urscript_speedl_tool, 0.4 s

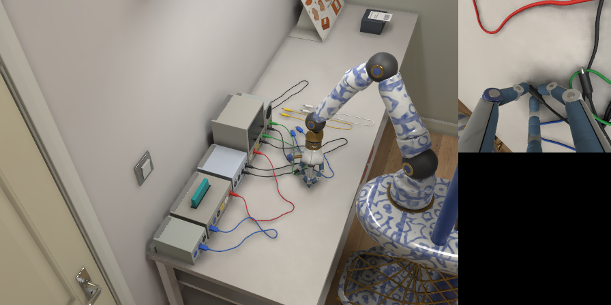R 200 1451 1258, -8 95 -29, 24 30 92, 16, tips 0 -19 147, 13 7 146, -13 7 146. Base. Camera 2287, -6 71 70, 100 8 0

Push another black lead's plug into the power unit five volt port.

speedl(in_tool([0.001, -0.004, 0.000, 0.27, 0.00, -0.01]), a=5)
rq_move(255)
set_thumb([0.000, 0.017, -0.007])
set_index([-0.013, -0.008, -0.008])
set_middle([0.012, -0.008, -0.008])
set_base([0.000, 0.000, 0.000])
